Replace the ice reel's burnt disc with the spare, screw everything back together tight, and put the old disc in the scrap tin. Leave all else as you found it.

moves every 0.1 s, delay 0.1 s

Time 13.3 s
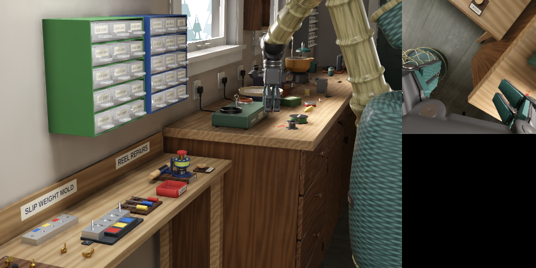C513 R562596741500600499504501600112e590483637

hold
R494500497500501500500
R483500493500502500500e497502496
R470501488500504500500e496502495
R459503484500506500500e498501498
R452505481500506500500e496502500
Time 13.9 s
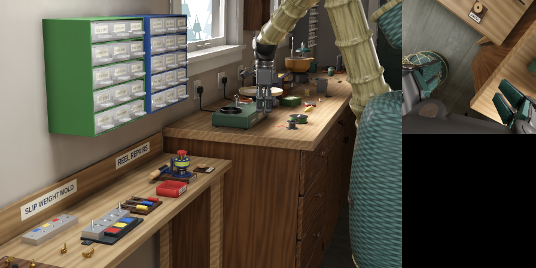C513 R550596736500600499511501599112e588484636

R450507480500506501500e496501503
R450508480500507501500e492503503
R451508481500507501500e485507500
R450509481500506501500e486506504
R450511480500506501500e483507503
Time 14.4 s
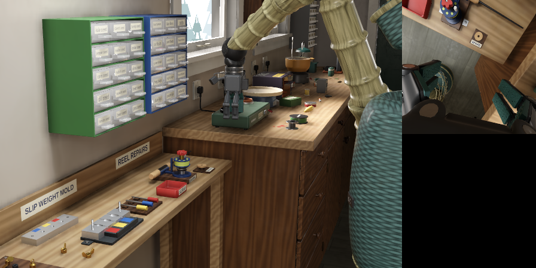C513 R523601725501600500523500597112e581487636

R452512481500507501500e483507505
R451513480500507501500e482508506
R456511482500506501500
R464510486500505501500
R475507490500503501500
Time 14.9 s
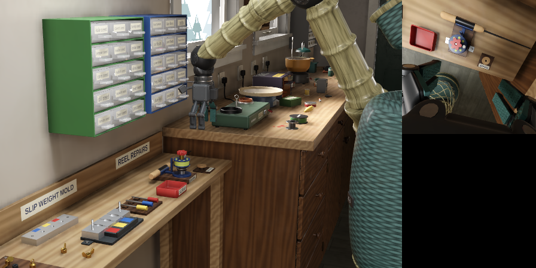C513 R498607715501600500535499594112e570494636

R489503495e498500506
R497500499e504496508
hold
hold
hold
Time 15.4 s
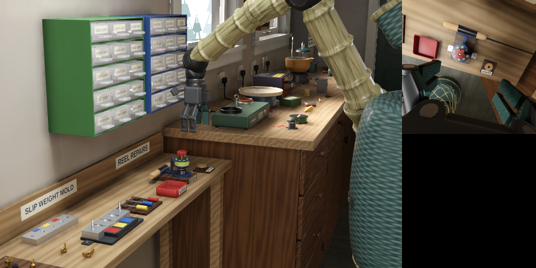C513 R495608714500600500535500594112e569494637

hold
hold
R491502495500501500460
R482506490500501500460
R477522487500501500460
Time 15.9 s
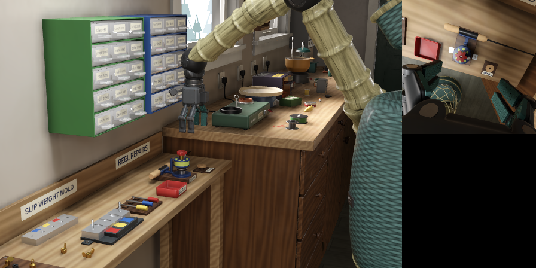C513 R491609712500600500536500593089e567495637

R477536488500501500464e478513507
R485536493e485507517
R494527497e492503516
R500514499
R501505499
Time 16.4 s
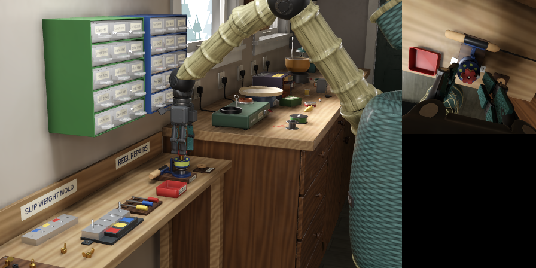C513 R485625709501600500537500593054e559499642

R500501499
R500500500
hold
hold
R499500500500499500500
R498500500500498500500
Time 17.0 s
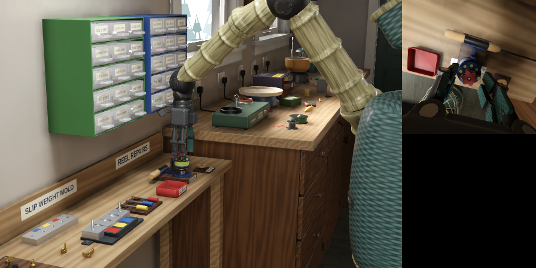C513 R484625709500600500536500593054e559499643

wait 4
R500500500500500500460
R500500500500500500460
R500499500500500500460
hold
R500500500500500500460
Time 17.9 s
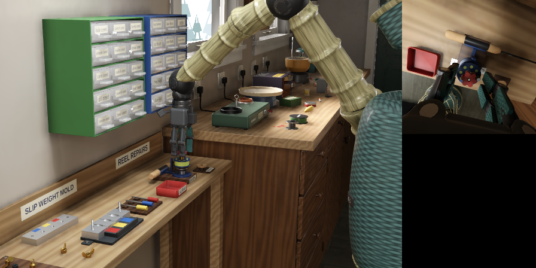C513 R484625709500600500535500594046e559499643

R500500500500500500465
hold
hold
R501500499500496500500
R501500500500477500500
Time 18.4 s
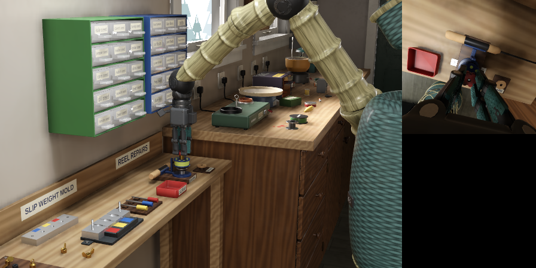C513 R484625709500600500528500596021e559499644

R501500500500456500500e514486534
R501500500500447500500
R501499500500445499500
R501499500500445499500e518490546
R501499500500445499500
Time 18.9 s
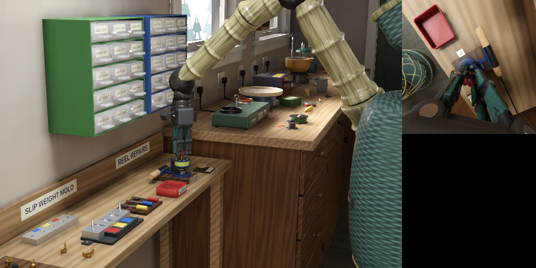C513 R484625709500600501442499582021e568492665

R501498500500445499500
R501498500499449499500e515498545
R500498500499469499500
hold
R500498500500498500500
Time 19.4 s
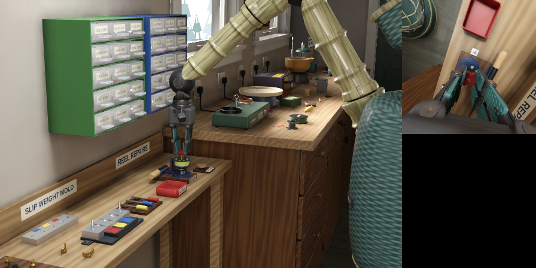C513 R484625708500600500403500526021e574491682

hold
hold
R501498500500500500523
hold
hold
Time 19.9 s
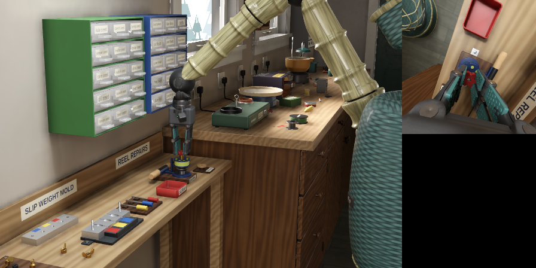C513 R484625708500600500403500525031e574491683

hold
R500499500500504499500
R500500500500524500500
R500501499500544500500
R500500498500552500500
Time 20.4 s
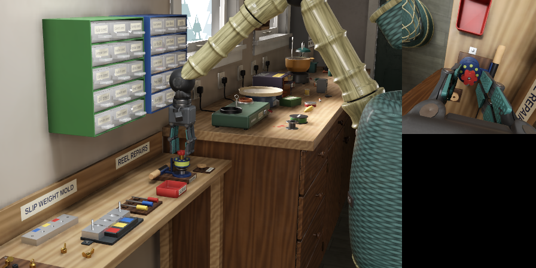C513 R484625709500600500418500557044e571491675

R500500499500554501500e483506452
R500500500500554501500
R500499499500554500500
R500500499500554500500e481516455
R500501500500553500500
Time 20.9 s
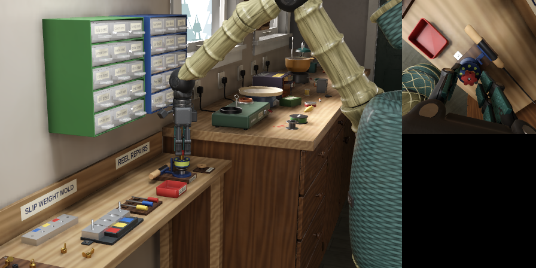C513 R484625709500600500509500600044e562497649

R500500499500550500500
R500500499500547500500e488513473
R500500500500545501500e494507487
R500500500500545501500e498502496
R501500500500545500500e500501500
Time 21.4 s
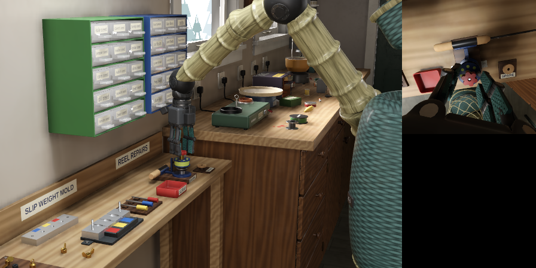C513 R484625709499600500584501554044e557502637

R500500500500545500500e500500501
R500500500500545500500e500499502
R500500500500545500500e500499501
R500500500500545501500e500500500
R500500500500545501500e500500499
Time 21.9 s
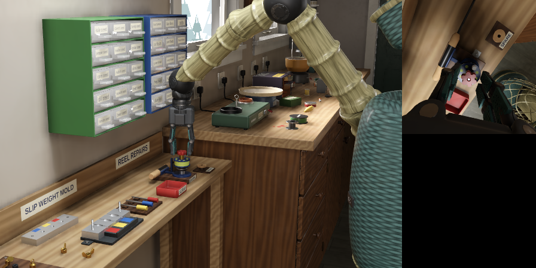C513 R484625709500600500595500470044e557502637

R501500500500545500500e500500500
R501500500500545500500e500500501
R500500499500545501500e501500501
R500500499500545501500e501499501
R500500500500533500500e501499503
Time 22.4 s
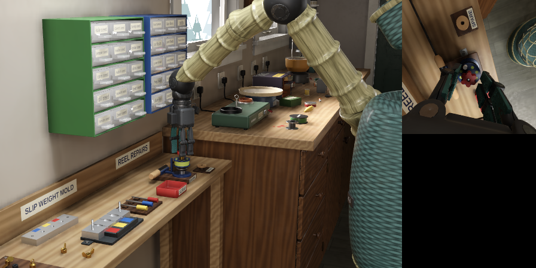C513 R484625708500600500539500408044e557502638

R500500500500515500500
hold
hold
hold
R500500500500500500460
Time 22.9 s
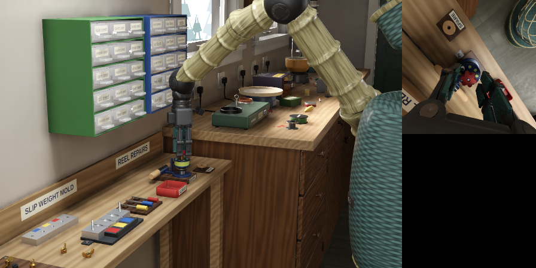C513 R484625709500600500527500404044e557502638

R500500500500500500460
R500499500500500500460
R500499500500500500469
hold
R501500499500485500500
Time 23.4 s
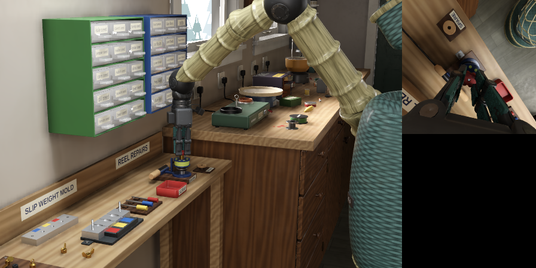C513 R484625709500600500529500404021e557502638

R501499499500463499500
R501499500500449499500
R501499500500445499500
R501499500500445499500
R501498500499445499500
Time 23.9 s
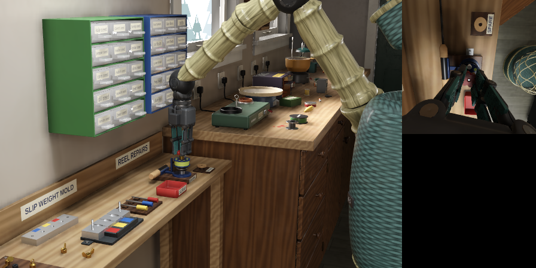C513 R484625709500600501592501460021e565494657

R500498500499445499500
R500498500500445499500e518493551
R500498500500446499500
R500498500500446499500
R501497500500446499500
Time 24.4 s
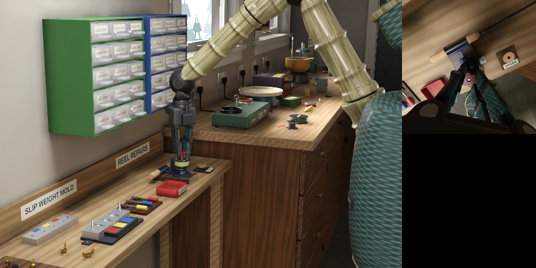C513 R484625708499600501580500560021e574491683

R501497500500446499500
R501497500500446498500
R500497500500446498500e513512552
R500497500499446499500
R500497500499446499500
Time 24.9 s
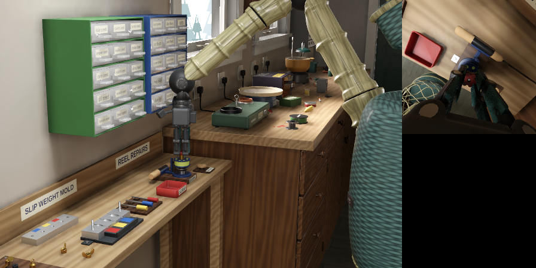C513 R484625708500600501488499599021e582496710

R500496500499446499500
R500496500500446499500
R500496500500446499500
R500496500499446499500e509526543
R500496500499460500500e507521532
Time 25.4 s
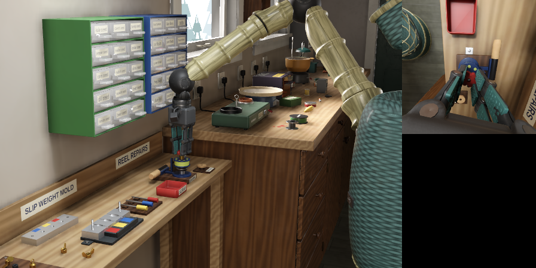C513 R484624708500600500405500532021e586508733

R500496500500483500500e503510515
R500496500500497500500e501502504
hold
R500496500500501500523
hold
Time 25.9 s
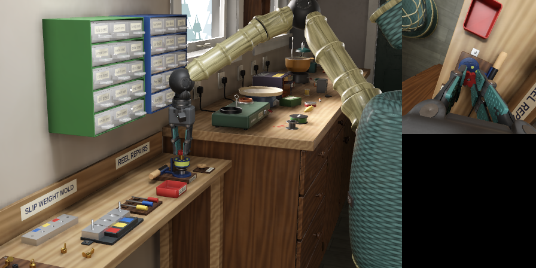C513 R484624708500600500403500525023e587511737

hold
hold
hold
R500501499500515500500
R501501499500537500500
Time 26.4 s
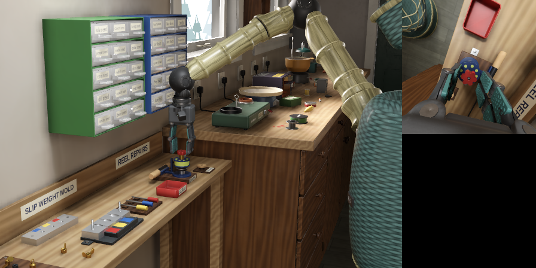C513 R484624709500600500409500541044e587509735

R501499499500550500500
R500499499500554500500e493477460
R500500500500554500500
R500500500500554501500
R500499499501554501500e490482455
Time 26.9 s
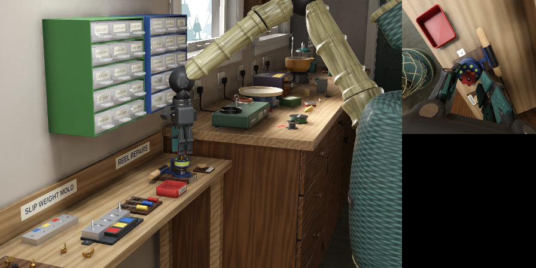C513 R484624709500600500489500599044e582497713

R501499499500554500500
R500501500500554500500
R500501500500554500500
R500499499500554500500
R500499500500554501500
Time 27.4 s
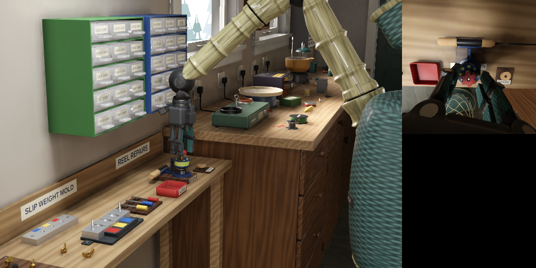C513 R484624709500600500581500559044e575491686

R500501500500554501500
R500501499500554500500e485503455
R500500499500554500500
R500500500500554500500
R500500499500553500500
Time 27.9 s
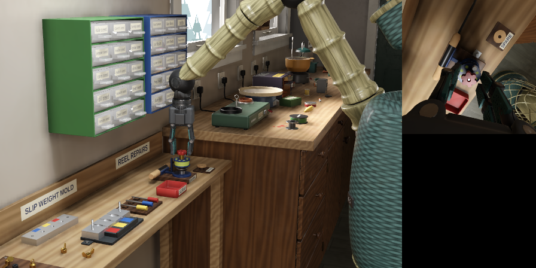C513 R484625709500600500595500469044e566493661

R501501499500553500500
R500500500500554500500
R500500500500554500500
R500500499501539500500
R500500499501517500500
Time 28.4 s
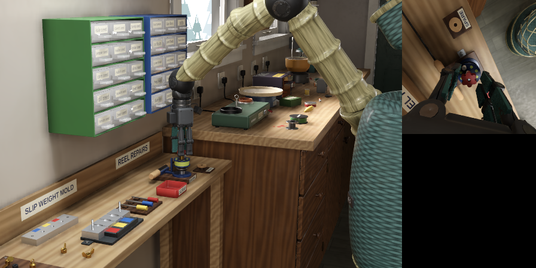C513 R484625708500600500527500404044e557502638

hold
hold
R500500500500499500460
R501500499500499500460
R501500500500500500460
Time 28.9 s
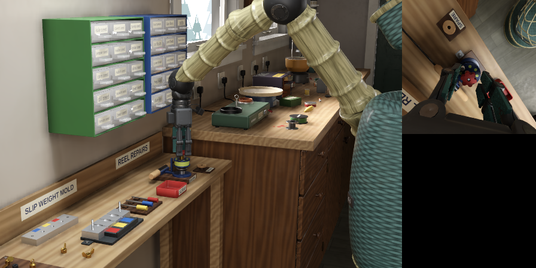C513 R484625708500600500527500404031e557502638

R500499500500500500469
hold
R500499499500485500500
R501499499500463500500e513484530
R501499500500449499500
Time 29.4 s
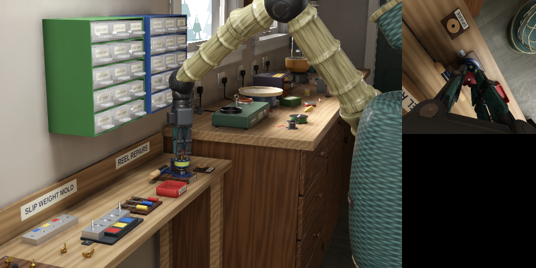C513 R484625709500600500551500414021e559499644

R501499500500446499500
R500499500500445499500
R500498500499445499500
R500498500499445499500
R500498500500446499500e519493551
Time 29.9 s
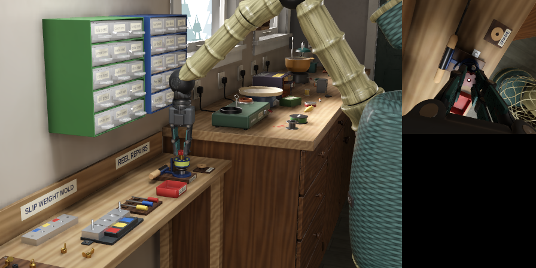C513 R484625709500600501599500512021e569492667

R500498500500447499500
R500498500499446499500
R500497500499446499500
R500497500499446499500
R500497500500446499500
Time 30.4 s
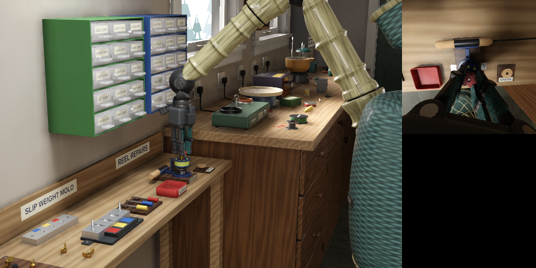C513 R484625708500600500548500588021e577492694

R500497500500447499500
R500497500500446499500e514515551
R500497500500446499500
R500496500499446499500
R500496500500446499500
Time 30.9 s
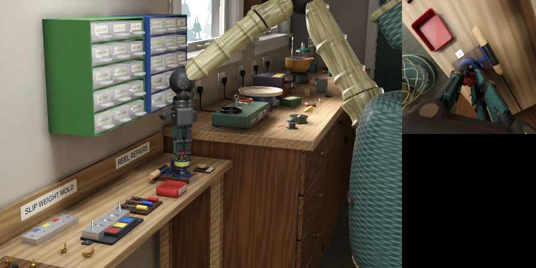C513 R484625708500600500449500586021e584500720

R500496500500446499500
R500496500500446499500e508526542
R500496500500460499500
R500496500499483500500
hold
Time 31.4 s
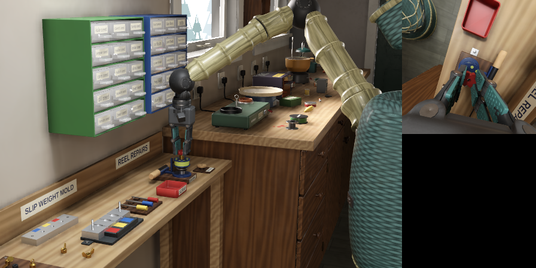C513 R484624708500600500403500525021e587511737

hold
R500496500500501500523
hold
hold
hold
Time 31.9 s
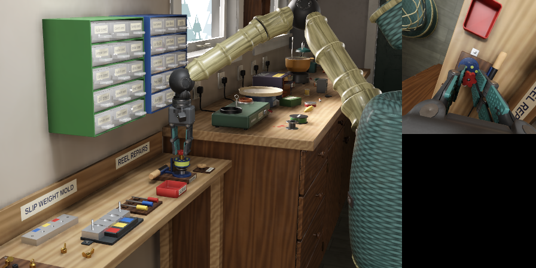C513 R484624709500600500403500524045e587511737

hold
hold
R501501499500506500500
R501500499500526500500
R500499499500545500500
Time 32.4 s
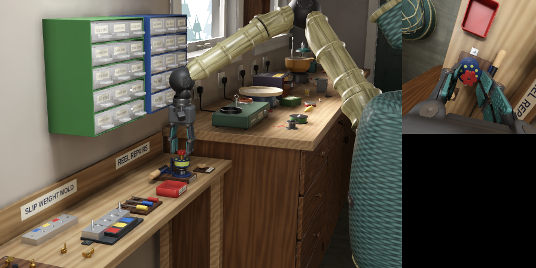C513 R484624709500600500409500541044e587508734

R500499499500553500500
R500500500500554500500e492478461
R500500500500554501500
R500500500500554501500
R501499499500554500500
